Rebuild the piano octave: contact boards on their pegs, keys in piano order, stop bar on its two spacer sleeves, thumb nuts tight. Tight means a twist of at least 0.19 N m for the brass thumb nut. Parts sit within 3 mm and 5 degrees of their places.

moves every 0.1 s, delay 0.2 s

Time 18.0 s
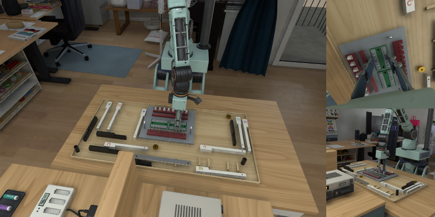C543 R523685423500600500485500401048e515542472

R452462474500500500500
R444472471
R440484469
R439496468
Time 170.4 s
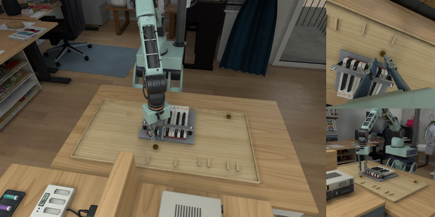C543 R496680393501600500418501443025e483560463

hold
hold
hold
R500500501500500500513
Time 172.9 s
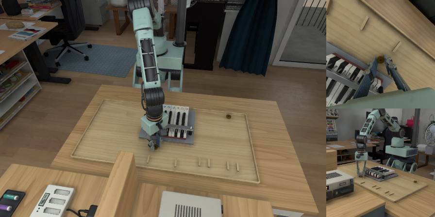C543 R495689392500600500425500434025e483564460

R500493501500498500500
R499483503500492500500
R496470508500480500500
R494462512501468500500
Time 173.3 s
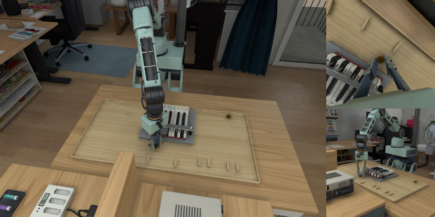C543 R496687392500600500427500432025e483563460

R492462516501456500500e477478522
R491471519501450500500
R489483520501447500500
R490494520501446500500
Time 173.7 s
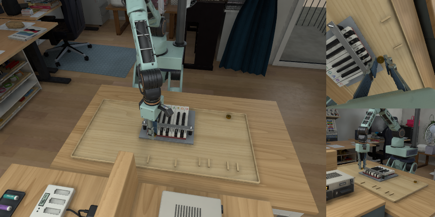C543 R493672398500600499471499404025e477554468

R490500519501446500500
R490500520501446499500
R490500520501447499500
R490500519500446500500
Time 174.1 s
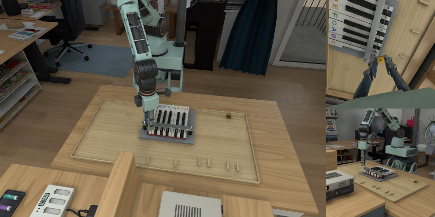C543 R488669408500600500559500419025e464550477

R491500519500446500500
R491501519501450500500
R492503516501458500500
R494504511500468500500
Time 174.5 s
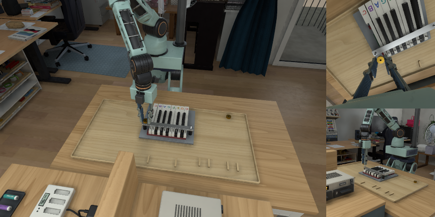C543 R484669415500600499597500476025e457549481

R497504506500483500500
R499503502501494500500
R501502501
hold
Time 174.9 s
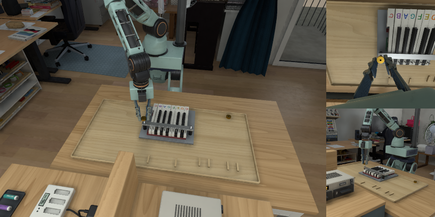C543 R482671419500600500599500515025e451550484

R500500500
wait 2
R501501500
R501502501
R501503501
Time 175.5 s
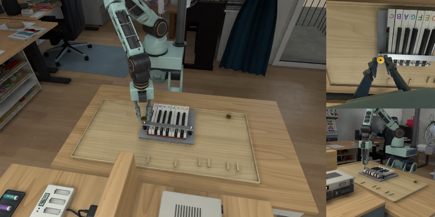C543 R482671419500600500599500515025e451551484

R500504500
R500504500
R500504500
R500504500
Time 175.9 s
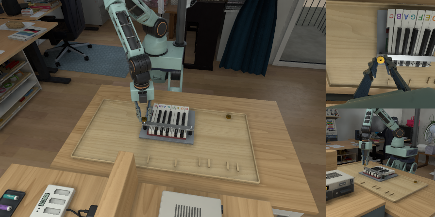C543 R482673419500600500599500515025e451551483

R500505500
R500505500
R500504500
hold
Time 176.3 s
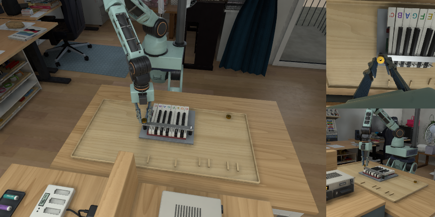C543 R482674419500600500599500515025e451552482

R500500500
hold
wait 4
R501500500499523500500
R501500500499546500500
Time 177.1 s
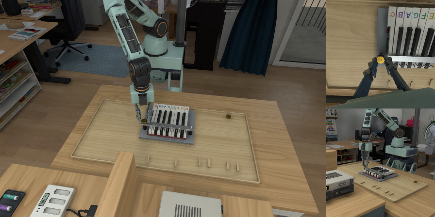C543 R482675419500600500599500515025e451552482

R501500500500555500500
R501500500500556500500
R501500500500555500500
R501500500500555500500
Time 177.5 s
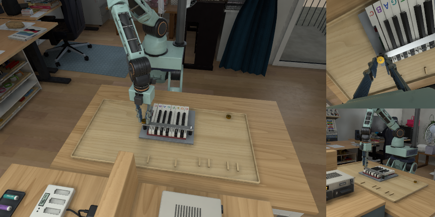C543 R482675419500600500588500452025e458548482

R501500500500555500500
R501500500500555500500
R501500500500555500500
R501500500500556501500
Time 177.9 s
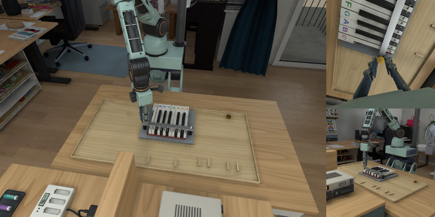C543 R482675419500600500533500406025e465545481

R501500500500555501500
R501500500499555500500
R501500500499556500500
R501499500500556500500
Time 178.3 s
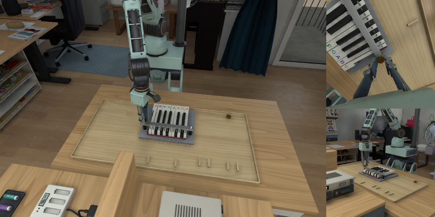C543 R482675419500600500453500412025e473543481

R501499500500555500500
R501499500500556501500
R501499500500556500500
R501499500500555500500
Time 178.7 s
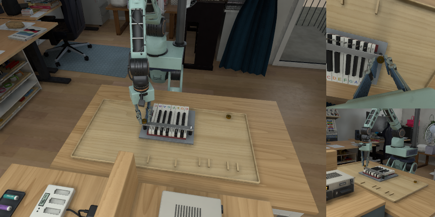C543 R482675419501600500403501476025e481541480

R501499500500556500500
R501499500500555500500
R501499500500555500500
R501499500500556500500
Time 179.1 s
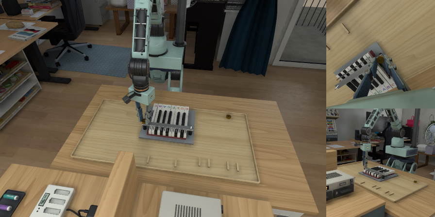C543 R482675419500600500418501557025e489541479

R501499500500555500500
R501499500500554500500
R501499500500555500500
R502499500500555500500
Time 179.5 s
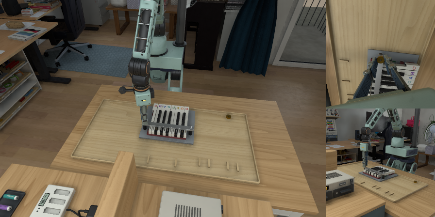C543 R482675419500600500497500600025e499542478

R502499500500555500500
R502499500500555500500
R502499500500555500500
R502499500500556500500
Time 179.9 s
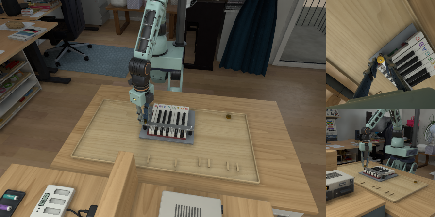C543 R482675419500600500572500569025e507544478

R502499500500555499500
R502499500500554499500
R502499500500547500500
R502499500501539500500e525514496
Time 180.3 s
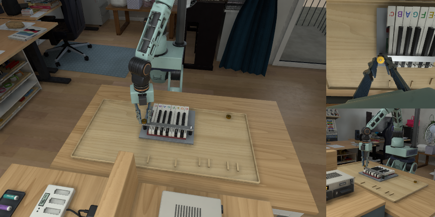C543 R482676419500600499600500503025e513546477

R502500501501534499500e539525494
R502499500500522500500e535524495
R502499500500508500500
hold
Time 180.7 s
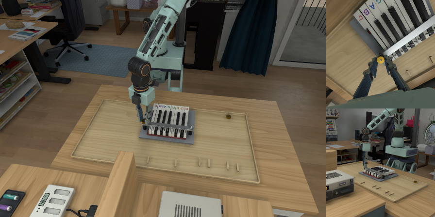C543 R481676419501600500582500443025e525553475

hold
R500500500500500500500
hold
hold
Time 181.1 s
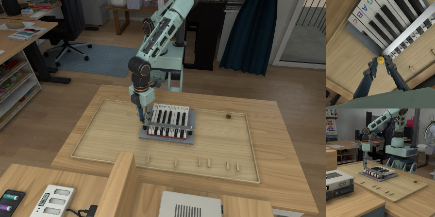C543 R481676419500600500578500437025e529556475

hold
R500500500500500500500
hold
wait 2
R501500500500475500510
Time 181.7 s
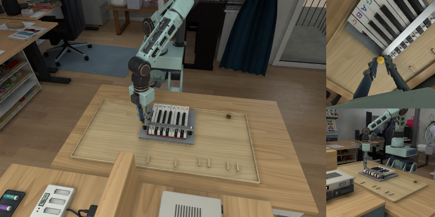C543 R481676419500600500577500436025e529556475

R502499500500451500507
R502499500500443500500
R500500501500444500500
R499501501500444500500
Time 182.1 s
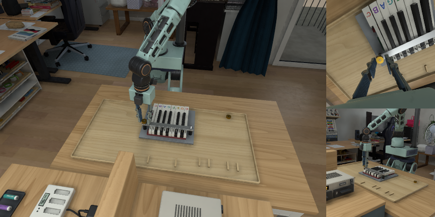C543 R482675419500600499599500487032e524552476

R499500500500445500500
R500500500500444500500
R500500500500445500500
R499500500500445500500
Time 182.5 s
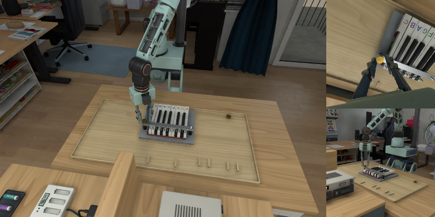C543 R482675419500600500582500557032e517548476

R500499500500445500500
R500499500500445500500
R500500501500444500500
R499500500500445500500
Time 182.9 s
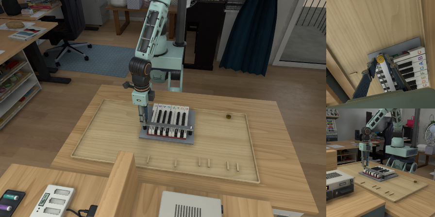C543 R482675419500600500512501599032e509544477

R500500500501445500500e484497501
R500500500501444500500
R500500500500444499500
R500500500500444499500
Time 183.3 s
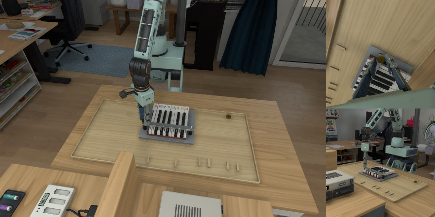C543 R482675419500600500427500569032e499542478

R500500500500445500500
R500500500500445500500
R500500500500446500500
R500500500500445500500
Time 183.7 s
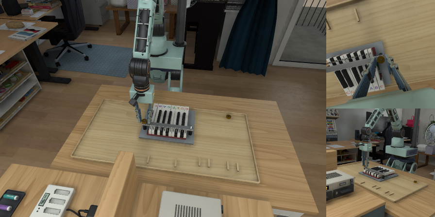C543 R482675419500600500400500502032e493541479

R500500500500446500500
R499500500500444500500
R500500500501444500500
R500500500501444500500
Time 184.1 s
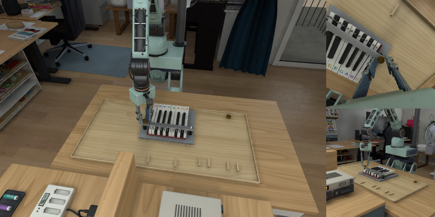C543 R482675419500600499431500427032e485541480

R500500500500445500500
R500501500500445499500e485502502
R500501500500445500500
R500500500500444500500
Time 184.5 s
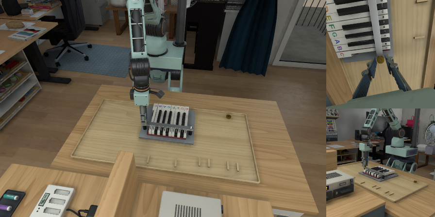C543 R482675419500600500508500400032e477542480

R500500501500445500500
R500500500500445500500
R500500500500449500500
R499500500500469500500
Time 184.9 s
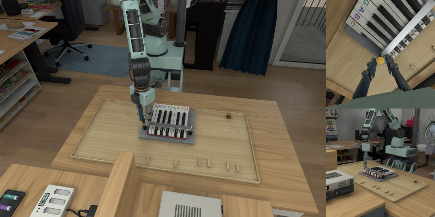C543 R482675419500600500586500449032e468544481

hold
R501500500500499500500
hold
R500500500500504500468
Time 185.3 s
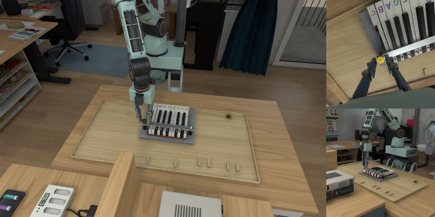C543 R482675419500600499597500475032e465545481

R500500500500523499500
R500500499500544499500
R500500499500555500500
R500500499500557501500
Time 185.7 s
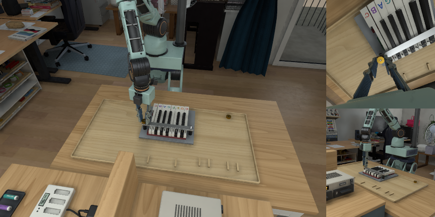C543 R482675419501600500588499453024e466544481

R500500500500555500500
R500500500500556500500
R501500500500556500500
R501500500500556500500
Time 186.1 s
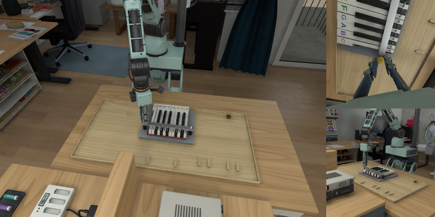C543 R482675419501600500524500403023e474542481

R501500500500555500500
R501500500500555500500
R501500500500555500500
R501500500500555500500
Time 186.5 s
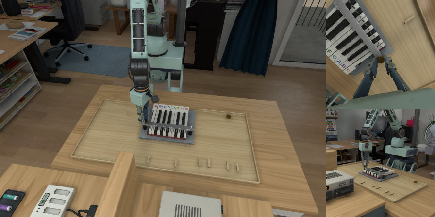C543 R482676419500600499435500424023e483541480

R501500500500555500500
R501500500500555500500
R501500500500556500500
R501500500500556500500
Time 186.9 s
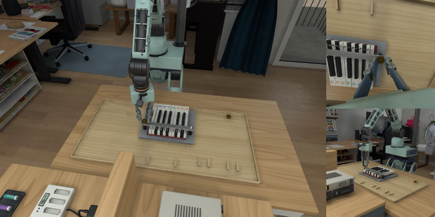C543 R482676419500600500400500496023e491541479

R501500500500554500500
R502500500500556500500e522503497
R502500500500555500500
R502500500500555500500
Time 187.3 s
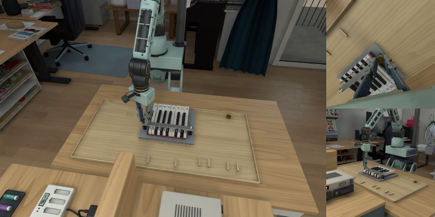C543 R482676419500600500431500572023e499542478

R502500500500555500500
R502500500500556500500
R502500500500555500500
R502500500500555500500
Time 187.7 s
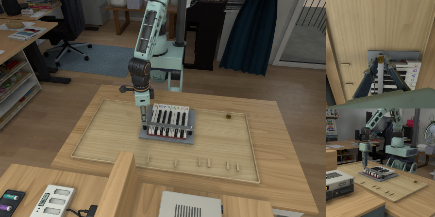C543 R481676419500600500497500600023e505543477

R502500500500556500500
R502500500500555500500
R502500500500555500500
R502500500500555500500
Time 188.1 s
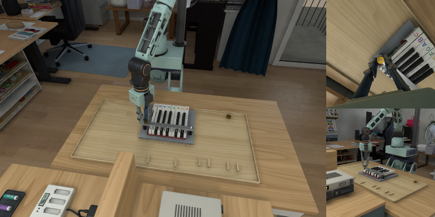C543 R481676419500600500579500561023e516547476

R502500500500555500500
R502500500500556500500e522514497
R502500500500555500500
R502499500500552500500
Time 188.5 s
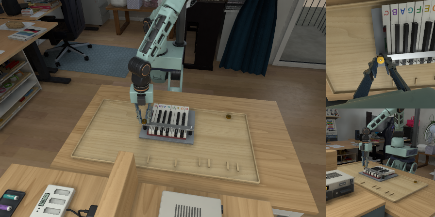C543 R481676419500600500598500483023e524552475

R502499500500531500500
R502499500500511500500
hold
hold
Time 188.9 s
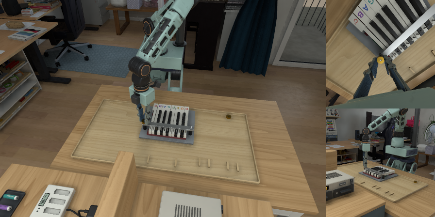C543 R482676419500600500578500437023e529556475

R500500500500500500500
hold
hold
hold
R500500500500500500500
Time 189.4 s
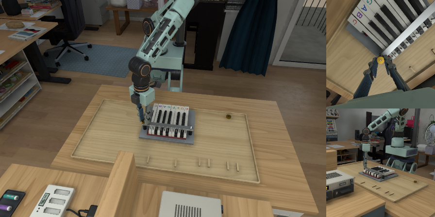C543 R482676419500600500577500436023e529556475

hold
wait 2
R500500500500495500510
R501500500500475500509
R501500500500454500500
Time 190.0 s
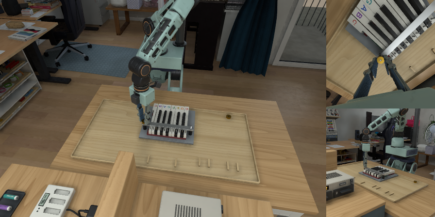C543 R482676419500600500577500437023e529556475

R500499500500445500500
R500499500500445500500
R500500500500444500500
R500500500500445500500
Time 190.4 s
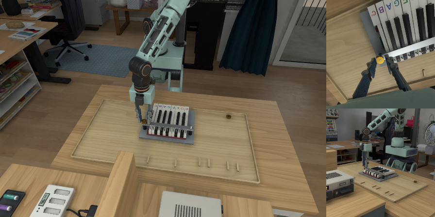C543 R482676419500600500599500487032e524552475

R500500500500445500500
R500500501500445500500
R500500500500444500500
R500500500500444500500
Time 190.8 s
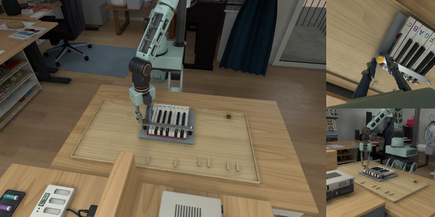C543 R482676419500600500569500573032e513546477

R499500500500445500500
R500500501501445499500e483495501
R500499500500444500500
R500500500500445500500
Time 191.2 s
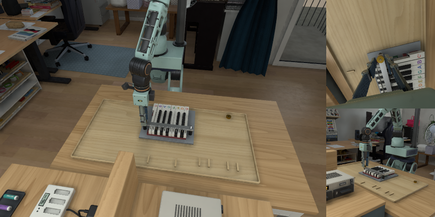C543 R482676419500600500503500600032e507544477

R500500500500445500500
R499500499500444500500
R500500500500446500500
R500500500501444500500
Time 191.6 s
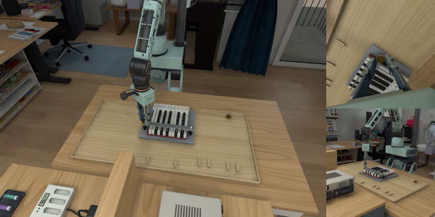C543 R482676419500600499420500561032e497542478

R500500500501445500500
R500500500500444499500
R500500501500444499500
R500500500500445500500
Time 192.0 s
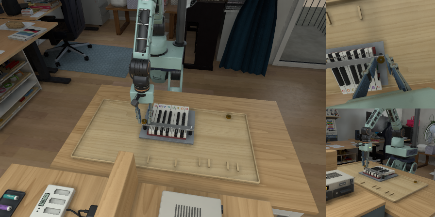C543 R482676419500600500402500481032e489541479

R500500500500444500500
R499500500500444500500
R499500500500444500500
R501500500500445500500
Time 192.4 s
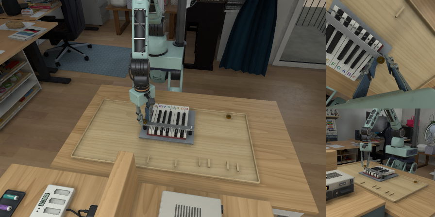C543 R482676419500600500439500420032e483541480

R500500500500445500500
R500501500500445500500
R500501500500445500500
R500500500501445500500e485505501
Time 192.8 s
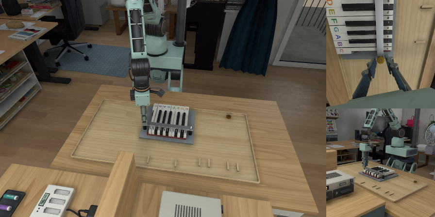C543 R482675419500600500519500402032e475542480

R500500500501445500500
R500500500500449500500
R499500500500467500500
R500500500
